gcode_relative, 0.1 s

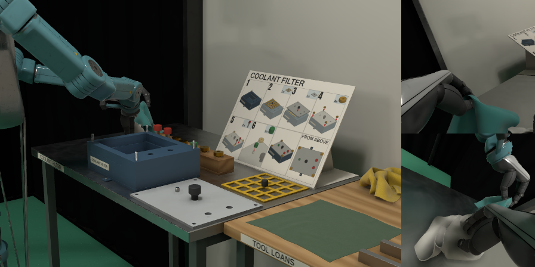R 533 -7 17, 1 1 -100, 57 82 1, 21, tips 15 28 124, 21 65 125, 4 64 125. L 656 74 108, 41 -47 -78, -86 8 -50, 0, tips 15 -42 122, 21 -55 125, 4 -53 123. Base. Camera -447 -1663 511, 60 76 -24, 79 -62 0

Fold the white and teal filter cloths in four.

T1 G91 G1 X0.0 Y-0.1 Z-1.0 A0.0 B0.0 C0.0 S22.5
T1 M100 (middle) -0.2 1.2 1.1
T2 G91 G1 X1.3 Y3.4 Z7.1
T2 M100 (index) 0.0 0.6 -0.9
